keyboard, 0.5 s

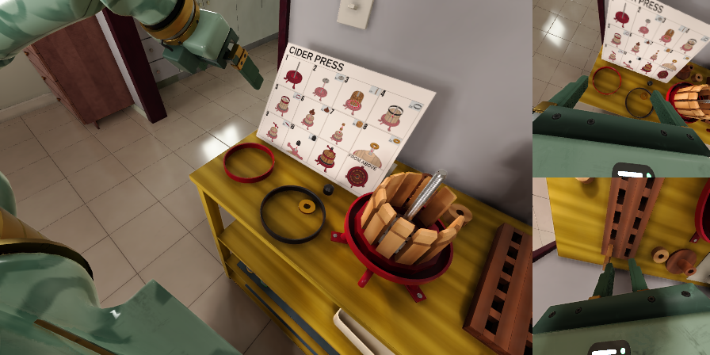R 554 350 217, 3 100 6, -97 2 26, 26. L -66 200 416, 36 77 53, 83 0 -56, 110. Base. Camera 1331, 0 75 66, 100 0 0

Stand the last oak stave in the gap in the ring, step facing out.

R> d43 f19 w6 i1 e25 j1
